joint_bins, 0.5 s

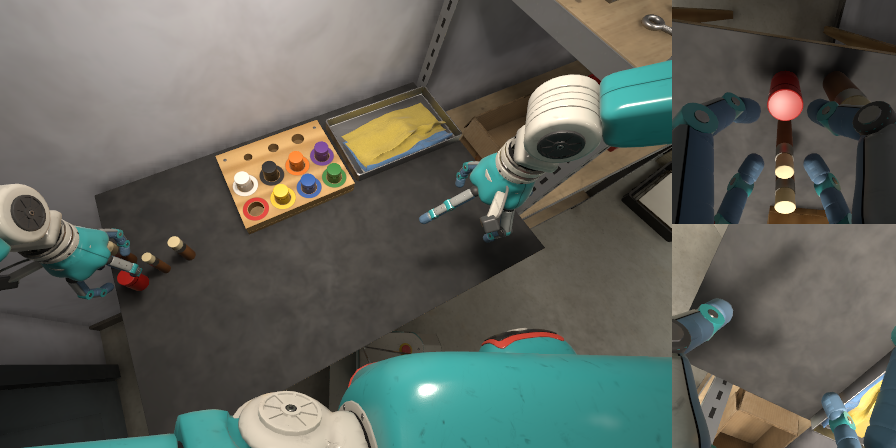R joints 137 26 -116 101 138 -53 55, 369 1 171, 1 0 -100, 95 30 1, 92, tips 0 -53 123, 96 0 108, 0 52 123, -96 0 109. L joints 29 125 -60 108 -60 56 71, 264 611 99, 1 -2 -100, 16 99 -1, 48, tips 0 31 123, 31 0 123, 0 -31 123, -31 0 123. Torso joints 404. Base. Camera 122 248 642, 41 -3 -91, 2 -100 4

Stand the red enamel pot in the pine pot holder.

128 128 128 128 128 128 128 187 128 128 128 128 128 128 128 128 128 128 128 128 127 128 125 127 129 125 125 98 128 128 128 128 128 128 128 128 128 128 128 128 128 128 128 128
